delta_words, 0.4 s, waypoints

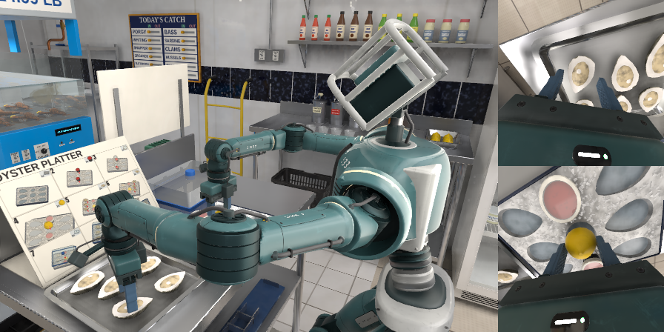R -80 508 936, 1 100 -1, 62 0 78, 55. L -251 522 605, 1 100 0, -52 0 85, 63. Base. Camera 576, 1 34 94, 100 -2 0

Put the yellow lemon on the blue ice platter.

R right 1 down 30 tipaway 0 open 12 L down 22 tipaway 0 B500500500
